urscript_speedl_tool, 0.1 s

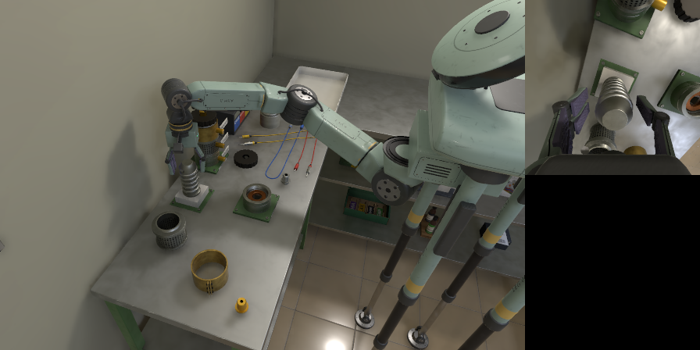R -213 696 817, 0 100 0, 100 0 2, 77. Base. Camera 822, 2 66 75, 100 -3 0

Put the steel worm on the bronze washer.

speedl(in_tool([0.002, 0.003, 0.034, 0.00, 0.00, 0.00]), a=5)
rq_move(90)
set_base([0.000, 0.000, 0.00])
